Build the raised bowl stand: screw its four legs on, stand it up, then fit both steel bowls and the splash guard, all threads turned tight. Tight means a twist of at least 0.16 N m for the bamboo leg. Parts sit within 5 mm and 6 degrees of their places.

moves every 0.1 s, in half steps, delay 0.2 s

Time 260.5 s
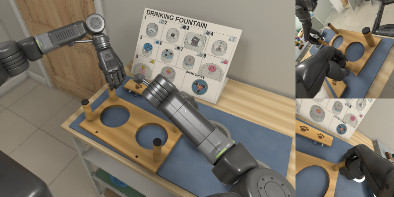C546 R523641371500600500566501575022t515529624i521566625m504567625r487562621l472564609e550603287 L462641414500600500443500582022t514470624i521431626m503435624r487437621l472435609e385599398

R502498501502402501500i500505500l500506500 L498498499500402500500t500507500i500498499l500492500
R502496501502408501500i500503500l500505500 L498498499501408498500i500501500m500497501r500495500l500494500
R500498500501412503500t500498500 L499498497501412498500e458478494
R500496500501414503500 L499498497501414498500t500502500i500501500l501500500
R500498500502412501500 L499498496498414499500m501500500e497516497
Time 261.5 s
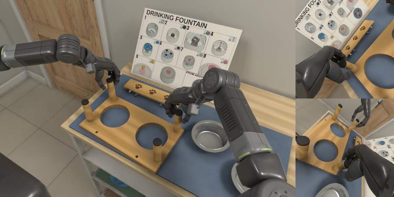C546 R524641371500600499416501554034t515523624i521571625m504571625r487571621l472574609e551602285 L461641413500600500427500432034t515478624i521429625m504429625r487428621l473426610e364602396

R496498499500452500500t500498500i500496500m500495500r500496500l500496500 L499500497499450502500t500495500i500505500m500505500r500504500l500505500
Ri500496500r500496500 Lt500495499i500502500m500501500r500504500
Rt500503500i500499500m501500500r500495500l500496500 Lt501485496i500506498m500503499r500505500l500505500
R499498497499526497500t501516497i499495499m500498499r500498500l500499500e511496480 L498498499500526500500t503474490i499513495m500505497
R500500500499570497500t503527492i499489496m500495497r500497500l500497500 L497500501500570500500t503473490i499515495
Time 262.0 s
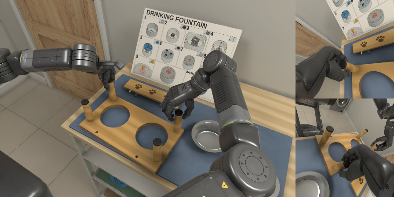C546 R523641371499600501400499493026t515524624i521565625m504563625r487565621l472566609e544601301 L461641413500600500482500402022t515472625i521435626m504436625r487435621l473433610e378605397

R499498497501602498500t504533487i499485494m500492496 L497498501500602500500t503475491i499517495m500505499r500502500l500502500
R497498497502612501500t504528489m501494498e539502403 L496498499500614500500t503477491i499518494m500504499r500502500e424486494
R496498499502608501500i499483494r500498500l500498500 L498498499501610498500t503480493i499517495e445478494
R496496501500600500500t505526491r500498500 L500498500499600497500t503484495i499514496m500503499
R496496501500594500500t505522493i499486496 L500498500499592497500t503488496i500511497m500501499
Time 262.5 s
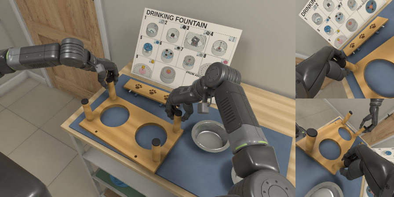C546 R524642371501600500415501552017t514530623i521564625m504561624r487561621l472562609e551602285 L461641414499600500428500430016t514467623i521433626m504439624r487439621l472437610e364603396

R496498501502592501500t505520494i500489497m500496499 L500498500498592499500t503490497i500510497
R496498501503590499500t505517495i500491498m500497499 L500498500500592500500t502492498i500509498m501500500
R496498501501592498500t504513496i500493498m500498499 L501498498500594500500i500511497
R496498501500596500500t504510498i499494499m500499500 L501498498501596498500t502488496i499512496
R496498501500600500500t504508498i499495498 L499498497501600498500i499511497m500501500
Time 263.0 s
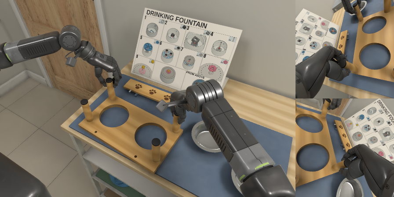C546 R524642371500600500483500599018t513530624i522564625m504561624r487559621l472561609e554598274 L461641414500600500400500508018t515469624i521434625m504439624r487440621l472438610e364602396

R496498501499608497500t505509498i499493498 L499498497500608500500t502486496i499512497m500502500r500501500l500502500e604484505
R497498501499608497500 L499496497500608500500t502484495i500513496m500503499
R497496501501576498500t504511497i499492498m500497499 L501496498500576500500t502483495i500514496
R498496499501534498500 L499496497500532500500t501484495e537486497
R498496499499508497500 Lt501485496i499513497m500501500
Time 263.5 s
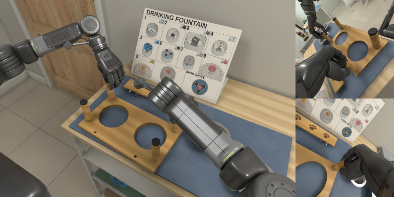C546 R523642371499600500567501574019t514529624i521565625m504562625r487559621l472561609e551600287 L461641414500600499445501583018t515469624i521434625m504439624r487441621l472439610e386601397

Lt501486496i499512497
L498496499t501487496i499510497
Rt502505499i500496499m500499500 Lt501493499i500505499m500500499
Rt500501500i500500501m500500501 Lt500500499i501500500m500500499
R498496499500476500500t500499500i500501500m500501500r500501500l500501500 L498496499502476501500t500501500i500499500m500499500r500499500l500499500
R498496499500430500500t500499500i500502500m500502500r500502500l500502500 L498496499502430501500t500501500i500499500m500498501r500498500l500498500
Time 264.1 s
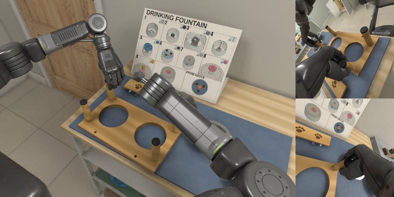C546 R523641371500600500577500564019t515529624i521565625m504562625r487559621l472561609e549601291 L461641414500600499457501590018t515470624i521434626m504440624r487441621l472440610e390600397

R499498497500400500500t500498499i500502499m500502499r500503500l500503500 L496498499500400500500t500502500i500498500m500497501r500497500l500497500e394512503
R499498497500394500500t500498500i500503500m500503500r500504500l500504500 L494498498501394498500t500503500i500497500m500497500r500496500l500496500
R501498498500398500500t500495500i500504500m500507500r500510500l500510500e515482450 L494498498501398498500t500506500i500496499m500493500r500490500l501492500
R503498499501402503500r500510500l500510500 L497500497501402498500m500493500r500491500l501491500
R502498501501408503500 L499498497499406497500m500494501l500492500
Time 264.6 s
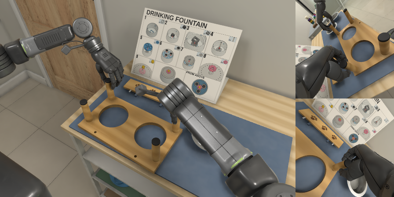C546 R523641371501600499528501596025t515526624i521568625m504565625r487562621l472564609e553600279 L461641414500600500414500551024t515473624i522431626m504437624r487438621l472437610e372601397

R500498500501410503500t500499500 L499498497498410499500r500497500
R498498499502410501500 L497498497500412500500e487512496
R501498498502408501500 L499498497500410500500e508544494
R498498499500402500500 L499498497500400500500e530550497
R498498499500394500500t500502500i500497500m500498500r500498500l501497500 L498498499500392500500t501498500i500501500m500502500r500502500l500501500
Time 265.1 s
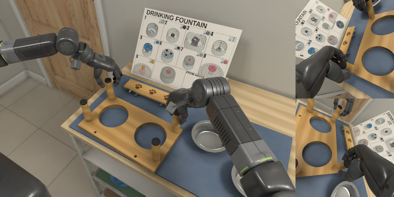C546 R523641372500600500447500585034t515522624i521571625m504571625r487572621l472574609e554599277 L460641414500600500405500470034t514478624i521428625m504429625r487428621l473427610e360600396

R498498499500386500500t500505500i500495500m500495500r500496500l501494500 L499498497500386500500t501495500i500504500m500505500r500504500l500504500
R498498499502388501500i500495500r500496500 L499498497502388501500r500504500
R498498499502424501500t500504500i500495500m500495500r500496500l500495500 L499498496501424503500t500496500i500504500m500505500r500504500l500504500
R498498499501468498500t500503500m500496500r500496500 L497500497501468503500t500501500i500504500m500504500r500504500l500505500
Ri500497499m500499499r500493500l500495500e496490505 Li500504500r500504500
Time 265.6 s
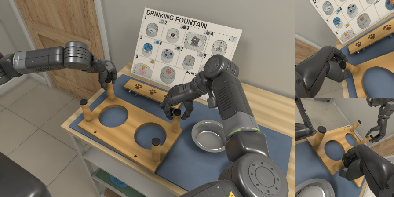C546 R523641372500600500400500507026t515526624i521566625m504567625r487568621l473569609e546601298 L460641414501600500468501405027t515474624i521431625m504433625r487431621l473430610e374608396

R499498497499506497500t502515496i500491497m500497498 L496500499499504502500t500498500i499500500m499500500r500505500l500505500
R501500498500544500500t503525491i500487495m501495497 L500500500497542501500t501487497i499504499m500502499
R499500497500586500500t503525490i499486495 L500500500497586501500t502475493i499511497m500505498r500500501l500500499e427490499
R497498497500610500500t504526490i499483495m500495499r500498500l500498500 L498498499500610500500t503467487i500516495m501508497r500502500l500502500
R496498499500610500500t505526490i498481494m500494499e534494410 L496496501501612498500t502471488e429482493
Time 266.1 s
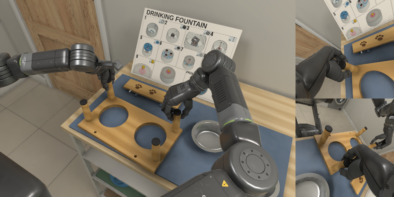C546 R523642372500600500400500504018t514530624i522564625m504562623r487561621l473563609e545600299 L460641413500600500471500404022t515472624i521435625m504437625r487438621l472436610e375608396

R496498499500604500500t506525490i499482494 L497496503499606497500t502474490m500509497r500504500l500503500
R497498501500598500500t506522492i499485495m500496498 L499496504499598497500t501478492i499514495
R498498499500592500500t506516495i499489497m500498499 L501496503499592497500t501482494i498512496m500508497e499494502
R496498499501590498500t506513496i499491497 L502496501499592497500t500485495i499510497m501505498
R496498499501590498500t505510497i499492498m501500500 L502496501501590498500t500489497i499508498m501504499
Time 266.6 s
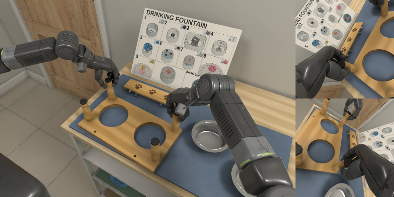C546 R523642372500600499444501583017t513531623i522564625m504561624r487559621l473561609e554599278 L460642414499600500406499466017t516469624i522435625m503438625r487441622l472439609e361605395

R497498501500594500500t505509498i499493498 L502496501501592498500t499491497i500506498m501503499
R497498501500598500500i499492498 L500496500499598497500t499492498
R496498501500604500500t505512497i499491498m500499500 L501496498498604499500i499507498
R496498501501610498500t505515496i499490497m500497499r500499500l500499500 L501496498500610500500t499489497i499508498e612472506
R497498501499598497500t503509498i500494498m500498499 L501496496500600500500t499492498i500505499m500502499
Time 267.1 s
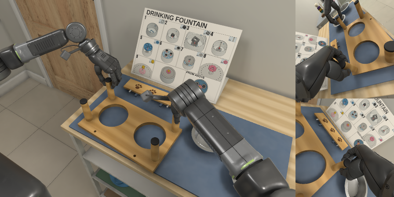C546 R523641372500600500524501597019t514529624i521564625m504562624r487559621l473561609e554597278 L460642414500600500412500547019t516470624i521435625m504438625r487442622l472439609e372606397

R497496501499558497500t501501500i500499500m501500500r500501500l500501500 L501494498498560499500t500498500i500501500m500501500
R497496501498504499500t500499500i500501500m500501500 L499494496498504499500t500501500i500499500m500499500r500499500l500499500
R496496499498444499500t501498500i500502500m500502500r500503500l500503500 L499494496502442501500t500501500i500498500m500498500r500498500l500498500
R497498497498404499500t501498500i500503500m500502500r500503500l500503500 L497496497501404503500t499501499i500497500m500497500r500497500l500497500e400512503
R499496496500394500500t500498500i500503500m500503500r500503500l500503500 L495496496500394500500t500501499i500497500m500496500r500497500l500497500
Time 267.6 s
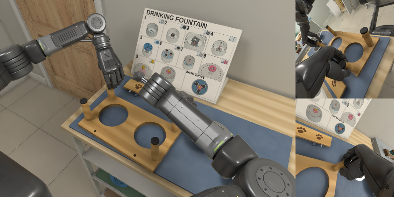C546 R523641372500600500574500567021t513527624i521565626m505562624r487559621l473561609e550599290 L461641414501600499453501589021t517472625i521435625m504438625r487442622l472439609e389602397

R501496498502398501500t500496500i500505500m500506500r500508500l500508500e516482446 L497498497498396499500t500504500i500495500m500493500r500492500l500492500
R503498499502402501500t501496500m500507500r500510500l500510500 L498500499498402499500t499504500i500497500r500491500l500490500
R504498501500406500500m500505501 L498498499501408498500r500491500
R502498501500410500500t501499500m500502501 L499496497501410498500
R500498500501410503500 L499498496500410500500e481508494
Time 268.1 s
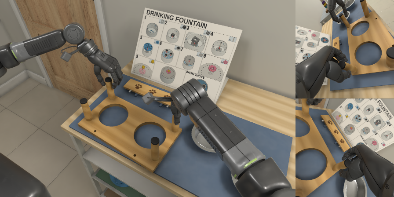C546 R522641372501600499496501600032t514523624i521570625m504570624r487568621l472570609e554596276 L460641414500600500402500521031t516476624i521429625m504430625r487433622l472430609e365604396

R501498498501410503500 L499498497500410500500e506538494
R500498500500402500500 L499498497500402500500e529552495
R498498499500390500500t500501500i500498500m500498500r500499500l500498500 L498500499500390500500t500499500i500501500m500501500r500502500l500502500
R498496499502382501500t500505500i500495500m500495500r500496500l500495500 L498498499500382500500t500496500i500505500m500505500r500506500l500505500
R498498499502386501500i500495500m500495500l500495500 L498498499500384500500l500505500
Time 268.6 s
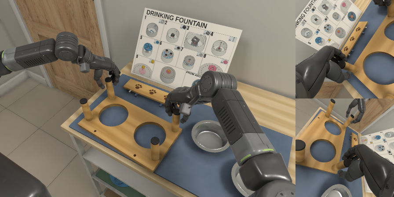C546 R523641372500600499424501565034t515522624i521571626m504572625r487572621l472574609e552599283 L460641414500600500418500443033t515477624i521429625m504429625r487428622l472426609e362608395

R496498499500420500500i500494500m500495500r500495500l500495500 L499498497502420501500i500505500m500505500r500506500l500505500
R497498497498464499500t500503500m500496500r500496500l500496500 L499500497501464503500t499497500i500504500m500504500l500504500
R499498496t500503500r500496500 Li500499500
R499498496501502498500t500502500i500497500r500496500l500497500 L497498495499502502500t500497500
R501500498501538498500t502514496i499491497m500497498r500494500l500495500 L499498497499538502500t500499500i499503499r500502500l501502500
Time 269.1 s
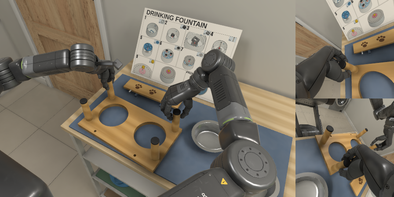C546 R523641373499600500400499494023t515527624i521565626m504565625r487566621l472567609e544600302 L460641414501600501481501402023t515473624i521434626m504435625r487436622l472433609e378612395

R501500498501582498500t503525491i499485495m500494497 L498500499499582502500t501487497i499511498m500504499r500505500l501505500
R499498497501608498500e542504406 L498498499500608500500t502478493i499515496m500506498e417486496
R498496499500614500500t503522493i499484495m500494499r500498500l500498500 L498498499498614499500t502476491i500515495m500507497
R498498499500606500500t504520493i499485495 L498498499499606497500t502476491i500517495m501508497e448468497
R498498499502598501500t504518494i499487496m500495498 L500498500499598497500t502479492i499516495r500502500l500502500e469454504
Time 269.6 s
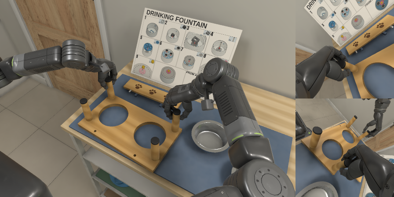C546 R523642372501600500408501540018t514530623i521564626m504562624r487559621l472561609e550601290 L460641414499600501439500421018t515469624i521434626m504437625r487440622l473438609e367611395

R498498499502592501500t504514496i499490497m500497499r500499500 L500496500499592497500t502483494i499514496m501507498
R498498499502590501500t503511497i499491497m500498499 L500498500501590498500t501486495i499512496m500506498
R498498499500590500500t503509498i499492498m500499500 L500498500501590498500t501488497i499510498m500504499
R498498499500594500500t503508498i499493498 L500496500500594500500t500491498i499508498m500503499
R498498499500598500500t503507498 L501498498500598500500t500492498
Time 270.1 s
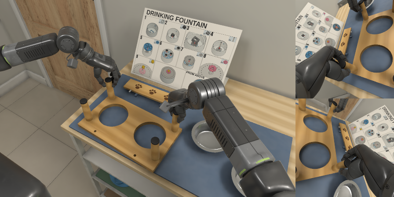C546 R523642372501600500472500596019t514529624i521564626m504562625r487558621l472560609e554597275 L460641414500600500400500496018t516469624i522435626m504438625r487443622l473441609e362604395

R497498501500604500500i500494498 L501498498500604500500t499495498i500506498m500502499e592490508
R497498501500610500500i500493498 L501498498500608500500t499496499i500505499
R498496499500600500500t504509498 L501496498500600500500t499495499
R498496499498562499500t504512497i499492498m500498499 L499496497501560498500t499492498i500506499
Rt504513497 L498496499500522500500t499491498
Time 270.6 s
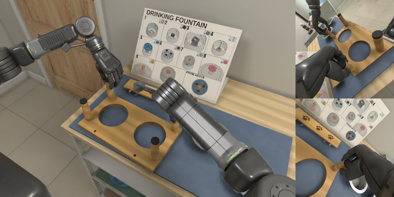C546 R522642372500600500557500582020t514528624i521563625m504562625r487557621l472560609e552598285 L460641415500600500435500576019t516471624i521435626m504438625r487443622l473441609e382604397

Ri499491498m500497499r500499500l500499500 Lt499492498i499504499m500501500
L499498497502500501500t499496499m500501500
Rt503510498i500491498 Li500503499
Rt502508498i500492498
Rt502506499i500493498m501498499 Li500503499m501500500
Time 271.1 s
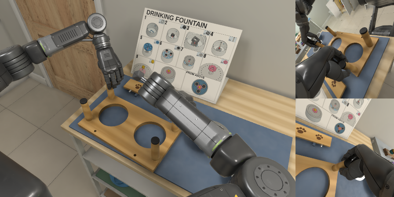C546 R522642372500600500577500564019t515529624i521564626m503562625r487557621l472559609e549599292 L460641415500600499457501590020t515471624i521435626m504438625r487443622l473441609e391602396

Rt502504499i499494498
Rt502503500i499495499m500499500
L496498499t500495499m500501500
Lt500494499
Rt501503499 Li500504499
Rt501502499i500496498
Ri500497499 Lt500495499i500503499
Rt500501500i500499500m500500499 Lt500498500i500502500m500501500
Rt500500501i500500501m500501500 Lt500501500i499500500m500499500
R499496497500468500500t500499500i500501500r500501500l500501500 L498498499500468500500t500501500i500499500r500499500l500499500
R499498497500422500500t500498500i500502500m500502500r500502500l500502500 L498498499500422500500t500502500i500498500m500498500r500498500l500498500e416512506
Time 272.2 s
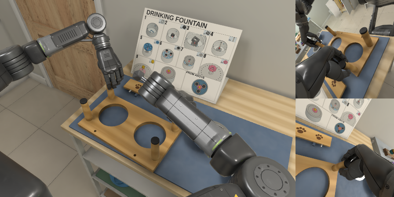C546 R522641372500600499577500564022t515527624i521565626m504563625r487556621l472559609e549599292 L460641415500600500457501590021t515472625i521435626m504437626r487443622l473441609e390602396

R499496497502396501500t500497500m500502500r500503500l500503500 L496498499500396500500t500502500i500497500m500497500r500497500l500497500
R499496497502394501500t500496500i500504500m500504500r500505500l500505500e520484433 L495496496500394500500t500504500i500496500m500496500r500495500l500495500
R501496498502400501500t500495500i500507499m500507500r500509500l500512500 L499496497501398498500t500504500i500495500m500493500r500489500l500489500
R500498500502404501500t500497500i500505499r500509500l500510500 L498498499501404498500i500497500r500489500l500489500
R500500500501408503500t500499500i500502499r500509500l500508500 L499500497501408498500l500492500
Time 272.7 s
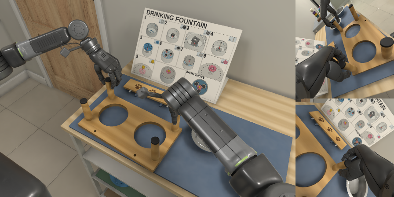C546 R522641372501600499515501599029t515524625i521568626m503567626r487561621l472564609e553598279 L460641415499600500408499539029t515476625i521430626m504433626r487438622l473436609e372604397

R502498501501410503500 L499498497501410498500
R500496500502410501500t500501500 L499496496499412497500e492524493
R498496499502406501500 L499496497498408499500e518556491
R498498499500396500500m501499500l501500500 L498500499500396500500
R500498500500388500500t500506500i500497500m501496500r500496500l501496500 L500498500500386500500t500494500i500506500m500505500r500505500l500503500
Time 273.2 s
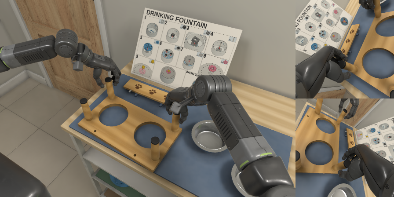C546 R522641372500600500438500579035t515522625i521572625m503572625r487571621l472574609e553598279 L460641414501600500408501460034t515477625i521428626m504428626r487429622l473426609e360604395

R498498499502382501500t500506500i500496500m500495500l500495500 L501496498500382500500t500493500i500507500m500506500r500506500l500505500
R498496499502396501500t500506500i500496500m500495500r500495500l500495500 L499498497501396503500i500508500m500506500r500506500
R496496499500438500500t500504500i500496500m500495500r500495500l500495500 L499498497501436503500i500504499m500502499r500504500l500505500
R497498497499478497500t500500499i500496500m500496500 Lt501490497i499507497m500502498r500506500l500507500
Rt500503499i499500500m500499500r500496500l500495500 L497498497t503480493i499511496m500504498
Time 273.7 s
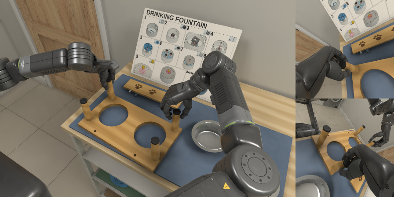C546 R522641373499600501400499497025t515527625i521567625m504566626r487567621l472569609e545600300 L460641414501600501478501403023t514472625i521434626m504434626r487435622l473431609e375612395

R499498497501514498500t501511497i500497499m500499499r500497500l500497500 L497498497499514502500t503477492i499512496m500505498
R498500499501556498500t502521494i500493498m500497498e527504452 L498498499500556500500t503476491i499515495
R499500497500594500500t503529489i500487496m500494497 L497498501500594500500i499516495m500504499
R497498497500610500500t504526491 L497498501500610500500r500501500l500501500
R496498499500612500500t505524491i499486495r500499500l500499500e534492412 L498498499500612500500t503479492e440482497
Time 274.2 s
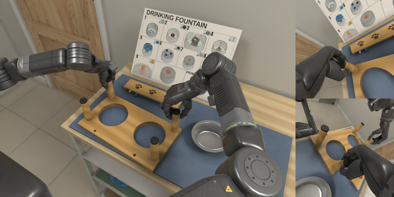C546 R523642373501600500402501519018t514531624i521566625m504562624r487561621l472563609e546600298 L460642414500600500458500409018t515468624i521434625m504437624r487440622l473438609e374612395

R496498501502604501500t506522492 L500498500499604497500t503481494i500515496e457462503
R496498501502596501500t506520493i499489497m500496499 L500498500499596497500t503483495i500513497e479456506
R496496501502590501500t506518494m500498499 L500498500498590499500t503485495i500512497m500503499
R496498501502590501500t506517495i499490498m500498500e503496484 L500498500500590500500t502487496i500510497m500502499
R495498503501590498500t505514496i499491498m501499500 L501498498501590498500t501490497i500508498m500501500
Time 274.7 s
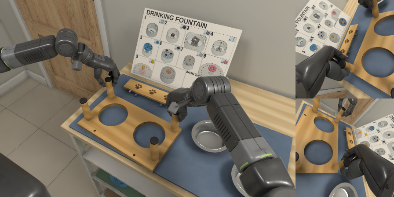C546 R523642372500600499456501590017t513531624i522565625m504561624r487560621l472562609e554598278 L460641415500600500402500479018t514469624i521435626m504437624r487441622l472439609e360605395

R495498503501594498500t505513496i499492498 L501498498500594500500t501491498m501500500
R495498503501598498500t505512497i499494498 L501498498498600499500
R495498503500606500500t505510498i499495499m499500500 L501498498500606500500t501490497
R497498503501612498500t505509498i499494498 L501498498500612500500i499507498
R497496503501588498500t503505499i500497499m501500500 L499496496500588500500t500495499i500503499
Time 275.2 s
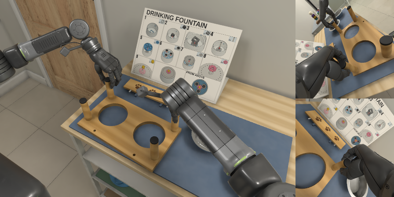C546 R522642372500600499537501593018t513531624i521565625m504562624r487560621l472562609e553598279 L460642415501600499419501559020t515471624i522435626m505437624r487441622l472439609e373606397

R497496501501542498500t500500499i501500500m501500500 L499496496499544502500t499500500i501500500
R498496499501482498500t500499500i500501500m501501500r500501500l500501500e505492491 L497496497501484503500t499501500i500499500m500499500r500499500l500499500e482496503
R496496499501428498500t500499500i500502500m500501500r500502500l500502500 L497496497501428503500t499501500i500498500m500498500r500498500l500498500
R497494497500400500500t500498500i500502500m500502500r500503500l500503500 L494498498502398501500t500501500i500497500m500497500r500497500l500497500
R499496497500394500500t500497500i500503500m500503500r500504500l500504500e520490435 L494498498500394500500t500503500i500496500m500496500r500496500l500496500
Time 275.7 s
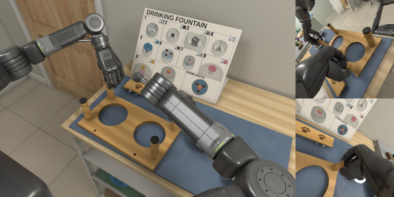C546 R522642373500600500567500574022t513528624i521567625m504564625r487561621l472563609e550599290 L460641415500600500445500583023t514473624i522434626m505437624r487441622l472438609e388603397

R501498498500398500500t501494500i500505500m500506500r500509500l500509500e514482452 L496498499500398500500t501505500i500495500m500494501r500491500l500491500
R500498500502406501500i500503500m500506500l500508500 L497498497500404500500i499497500r500490500l500491500
R502498501502410501500i500501500 L499498497501410498500t500502500m499497501e445488494
R502498501502412501500t501499500m500501500r500502500 L499498497501412498500
R501498498500412500500 L499498497500412500500e485518493
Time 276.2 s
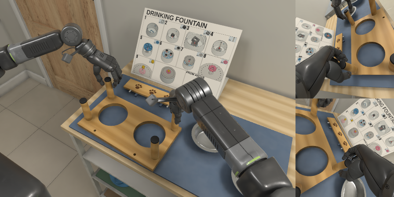C546 R522641373500600499484501599034t514523624i521572625m504571625r487570621l472573609e554596276 L460641415500600500400500509034t515478624i521429626m505430625r487430622l472428609e365605396

R499496497500408500500 L499498497500410500500e512554489
R498498499500398500500e478524566 L499500497500398500500e534556492
R498498499500388500500t501503500i500498500m500497500r500498500l500497500 L499498497500388500500t500495500i500504500m500503500r500503500l500503500
R498500499499382502500t500505500i500495500m500495500r500495500l500495500 L499498497500382500500t500493500i500506500m500505500r500506500l500505500
R498496499501390503500l500495500 L499498497500390500500i500506500m500505500
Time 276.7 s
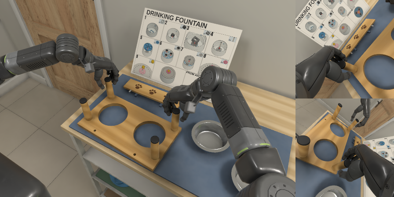C546 R522641373501600500416501554034t515522624i521571625m504571625r487572621l472573609e552599284 L459641415500600500427500432034t515478625i521429626m504429625r487428622l472427609e363611394

R498498499500428500500t500504500i500495500m500495500r500495500l500495500 L499500497501428503500t500497500i500503500r500506500l500505500
R499498497501472498500t500504500i500495500m500496500r500496500 L497500497501470503500t501492498i500505498m500502499r500506500l500506500
Ri500499500m500500499r500495500l500496500 Lt502482494i500510497m500504498
R497498497501508498500t501513496i499494498m500499499r500497500e504494495 L497498497499508502500t502478492i499512496m500505498
R498500499499546497500t503525491i499489496m500496498e522498461 L498498499499548502500t502479493i499513496
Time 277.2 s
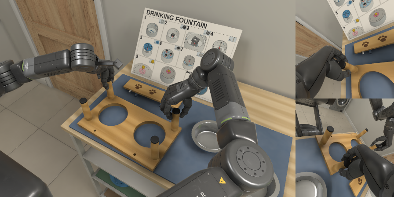C546 R522641373499600500400499494022t515527624i521565626m504564625r487564621l472566609e543600303 L460641415501600501482501402021t515471624i521435625m504435625r487438622l472435609e378614394

R498498499499588497500t504528489i499487495m500494498 L497498501498588499500t502480493i499514496
R499498497500610500500t504527489i499483494m500492497r500499500 L497498501498610499500t502479492i499516495m501506498r500502500l500502500
R496498499502612501500t504526490m500492498r500498500l500498500e537496409 L498498499500612500500t502478492e436482496
R498498499502604501500t504525491r500498500 L500498500501606498500t502480493e455464502
R498496499500596500500t504524491i499484495m501494498 L500498500499596497500e477454507
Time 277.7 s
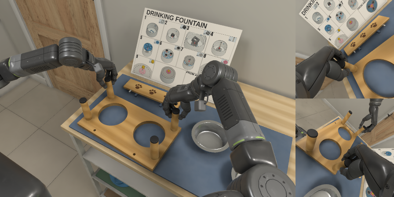C546 R522642373501600500415501552018t514531623i521565625m504564624r487561621l472564609e550601290 L459642415499600500428500430018t515468624i521435625m504436624r487440622l472438609e367613394

R498498499500592500500t503520493i499488497m501495498 L499498502498590499500t502483494i500513496m501505498
R498498499500590500500t503517494i500489497e504496480 L502498501498590499500t502484495i500511497m501504499
R500498500502592501500t503514496i500491498m500496499 L502498501501592498500t501486496m500503499
R500498500500594500500t503512497 L503498499501592498500
R498498499500598500500m500497499 L501498498500598500500t500486496i499510497
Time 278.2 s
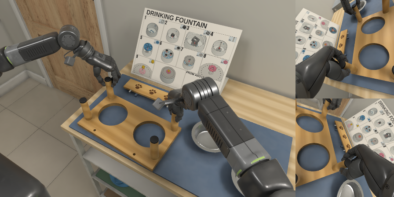C546 R522642373501600500483501599018t514531624i522564625m504564625r487560621l472562609e554597276 L459642415500600500400500508018t515469624i522435625m504436624r487441622l472439609e362606395

R497498501500604500500t502511497i499492498 L501498498500606500500t500487496
R497498501500612500500t502510498i499493498e475504582 L501498496500612500500
R498498499498596499500t503509498 L501496496500596500500e604472499
R500498500498554499500i499494498 L499496496499552502500
Rm500498499 Lt500485496
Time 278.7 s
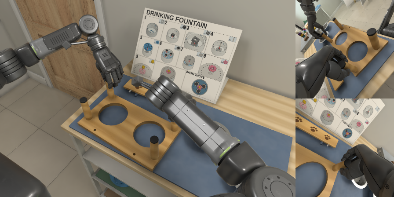C546 R522642373500600501567500574019t513530624i521564625m504564625r487560621l472562609e551599287 L460642416501600500444501583019t515470624i522436625m504437624r487441622l472439609e383605397

hold
hold
R499496497t502505499i500497499m500498500 L499496496t500491498i499505499m500501500
R499496497500492500500t500501500i500499500m500499500 L499496496500494500500t500499500i500501500m500501500
R499496497500454500500t500499500i500501500m500501500r500501500l500501500 L499496496502456501500t500501500i500499500m500499500r500499500l500499500
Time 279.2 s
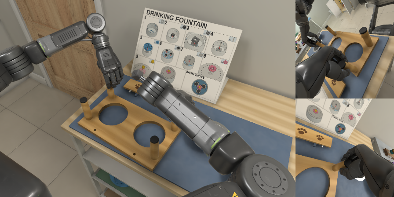C546 R522642373500600500577500564020t513530624i521564625m504564625r487560621l472562609e549599293 L460642416501600499456501590019t515470624i522436625m504437624r487441622l472439609e390602396

R499498497500412500500t500498500i500501500m500502500r500502500l500502500 L497496497501412503500t500501500i500498500m500498500r500498500l500498500
R499498497500394500500t500498500i500502500m500502500r500503500l500503500 L494498498499392502500t500501500i500498500m500497500r500497500l500497500e392516500
R499496497500394500500t500497500i500503500m500503500r500503500l500503500e518486441 L496498499498394499500t500502500i500497500m500497500r500497500l500497500
R501496498502402501500t500495500i500505500m500505500r500509500l500509500 L498498499501402498500t500505500i500496500m500495500r500491500l500491500
R503496499502408501500t501496500r500509500l500509500 L499498497501408498500r500491500l500491500
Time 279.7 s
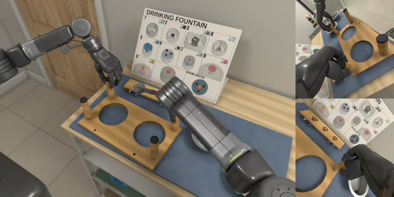C546 R521641373500600499528501596025t513527624i521567625m504566625r487562621l472564609e553598282 L460641416500600500414500550024t515472625i522433626m504434625r487438622l472436609e375605397

R503500499501412503500 L499500497500412500500m500496501r500492500l500493500
R502498501501410503500t501499500e497504516 L499498497500412500500e475508494
R500498500502410501500 L499498497500412500500e496536492
R498498499500404500500 L499500497500406500500e522558491
R498498499500394500500e473522575 L499498497500394500500
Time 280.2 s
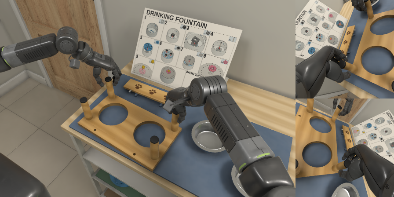C546 R522641373500600500449500586034t514523624i521571625m504571625r487572621l472574609e554597278 L459641415500600500404500472033t515477625i522429626m503429625r487428622l472427609e361605395

R498498499502386501500t501506500i500495500m500495500r500495500l501495500 L499496497500384500500t500493500i499506500m501506500r500506500l500505500
R498498499502384501500 L501496498502382501500
R498496499500404500500i500495500m500495500r500495500l500495500 L501498498502404501500t500494500i500506500m500506500r500506500l501505500
R496498499500446500500t500501500i500499500m501500500r500495500l500494500 L499498497502446501500t501497499i500503499m500500499r500506500l501506500
Rt500508498i499497499m500499499r500495500 L494500498499482502500t501490497i500506498m500501499
